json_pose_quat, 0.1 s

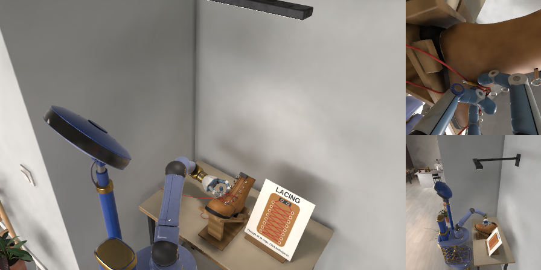R 514 9 955, -8 -98 -16, 1 -16 99, 26, tips 0 27 97, 16 9 132, -15 9 132. Base. Camera -517 -618 2174, 65 50 -57, 62 -79 2
{"arm": {"position": [0.514, 0.009, 0.955], "rotation": [0.649, 0.760, -0.020, -0.033], "gripper": 0.026, "thumb": [0.000, 0.027, 0.097], "index": [0.016, 0.009, 0.132], "middle": [-0.015, 0.009, 0.132]}, "base": [0.000, 0.000, 0.000]}

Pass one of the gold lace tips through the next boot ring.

{"arm": {"position": [0.514, 0.007, 0.954], "rotation": [0.648, 0.761, -0.019, -0.032], "thumb": [0.000, 0.028, 0.099], "middle": [-0.016, 0.008, 0.132]}, "base": [0.000, 0.000, -0.001]}
